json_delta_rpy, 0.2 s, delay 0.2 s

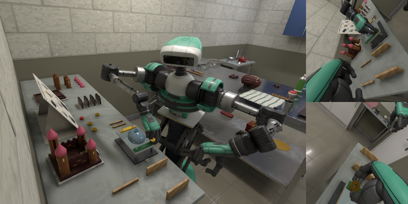R 400 72 90, 0 -1 -100, 23 97 -1, 22, tips 15 29 124, 24 66 126, 5 66 125, -10 40 59, -21 39 53. L 519 366 187, 39 -13 -91, -4 99 -16, 16, tips 17 -26 107, 17 -69 108, 6 -44 74, -10 -40 66, -21 -39 60. Base. Camera 987 482 658, -72 -53 -45, -61 79 7

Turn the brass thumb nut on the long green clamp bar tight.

{"right": {"position": {"x": -0.1, "y": 1.1, "z": -0.1}, "rotation": {"roll": 0.0, "pitch": -0.6, "yaw": -19.9}, "grip": 0.08, "ring": {"ring_x": -0.8, "ring_y": 1.1, "ring_z": -1.0}, "little": {"little_x": -0.2, "little_y": 0.9, "little_z": -1.0}}}
